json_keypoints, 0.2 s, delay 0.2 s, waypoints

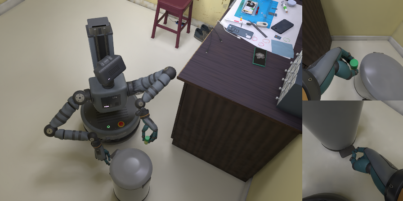R 333 -79 126, -19 47 -86, 92 -23 -33, 0, tips 33 78 95, 29 110 121, 5 40 64, -10 37 59, -22 37 54. L 434 155 437, 50 -39 -77, -56 -83 6, 18, tips 16 -28 125, 21 -60 125, 4 -61 125, -12 -55 122, -28 -57 110. Camera 1088 -80 1774, -56 20 -80, 27 96 5
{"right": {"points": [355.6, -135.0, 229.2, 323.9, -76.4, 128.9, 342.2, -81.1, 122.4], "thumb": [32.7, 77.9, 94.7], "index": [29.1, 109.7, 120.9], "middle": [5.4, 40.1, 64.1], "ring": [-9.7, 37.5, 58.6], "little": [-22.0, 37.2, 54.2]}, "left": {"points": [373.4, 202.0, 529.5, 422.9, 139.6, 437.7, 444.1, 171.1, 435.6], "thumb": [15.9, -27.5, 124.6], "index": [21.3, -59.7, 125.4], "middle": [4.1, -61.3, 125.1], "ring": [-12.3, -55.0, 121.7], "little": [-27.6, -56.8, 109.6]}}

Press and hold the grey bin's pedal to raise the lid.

{"right": {"points": [354.6, -134.9, 225.5, 323.0, -76.2, 125.3, 341.2, -80.9, 118.7], "thumb": [33.2, 79.1, 94.3], "index": [29.1, 109.5, 121.0], "middle": [5.4, 40.3, 64.3], "little": [-21.8, 37.2, 54.1]}, "left": {"points": [372.7, 201.3, 528.6, 426.6, 146.1, 435.9, 439.6, 165.9, 434.7], "thumb": [17.4, -43.7, 120.4], "index": [20.6, -49.7, 122.0], "middle": [4.1, -55.4, 122.8]}}
